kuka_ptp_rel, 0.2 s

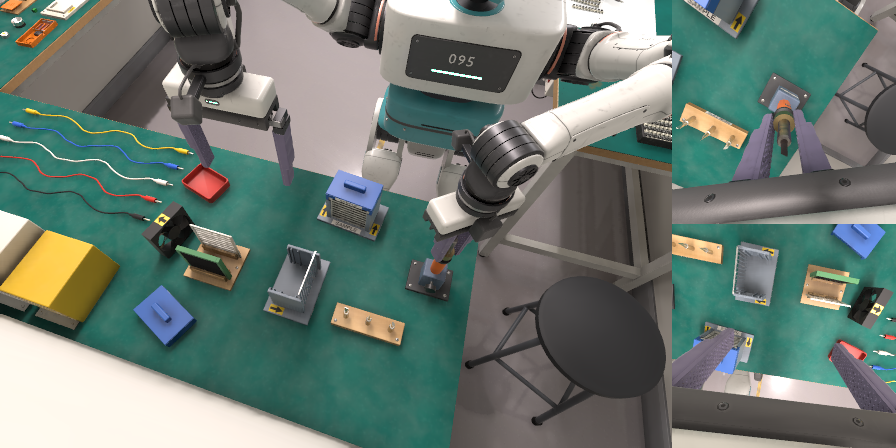R joints 140 35 -125 68 -53 103 -156, 499 -303 274, 0 0 -100, 0 -100 0, 128. L joints 126 10 -119 76 -50 82 89, 493 47 148, -1 0 -100, -59 81 0, 26. Torso joints 197. Base. Camera 816 -67 735, -48 -13 -87, -27 96 0

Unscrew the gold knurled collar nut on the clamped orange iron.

R: PTP_REL {A1 0.04, A2 -0.01, A3 0.01, A4 0.05, A5 0.01, A6 0.01, A7 0.05}
L: PTP_REL {A1 2.75, A2 -1.33, A3 -4.25, A4 0.57, A5 3.88, A6 -2.45, A7 22.01}
L: GRIP(0.0)
